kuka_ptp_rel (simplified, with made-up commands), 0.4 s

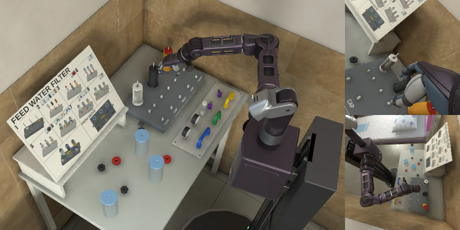R joints 104 84 -113 103 77 -45 20, 479 -391 190, 0 -1 -100, 100 9 0, 49, tips 13 8 105, 20 70 106, 5 70 105, -8 33 55, -18 33 50. Torso joints 681. Base. Camera 164 738 1475, 14 -58 -80, -94 -33 7

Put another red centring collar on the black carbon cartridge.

PTP_REL {A1 -4.46, A2 -1.14, A3 0.67, A4 14.74, A5 -8.31, A6 1.47, A7 6.04}
GRIP(49.1)
